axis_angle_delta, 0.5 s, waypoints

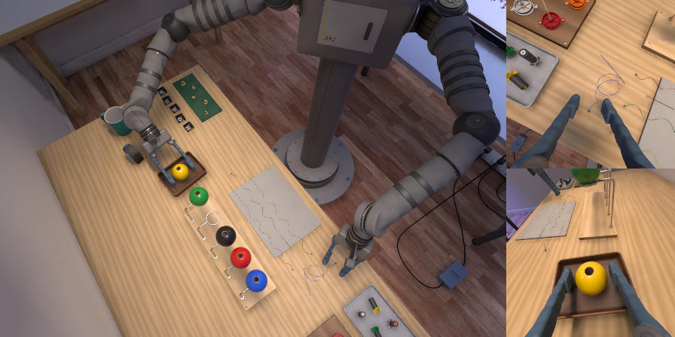R 573 -448 36, 40 69 -61, 87 -50 0, 73. L 732 145 28, 38 -14 -92, -34 -94 0, 45. Camera 958 -18 1086, -41 -16 -90, -29 95 -4

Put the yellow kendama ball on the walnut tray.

right position: -0.3 -0.5 2.6
left position: -1.9 0.7 3.9; gripper: 5.3
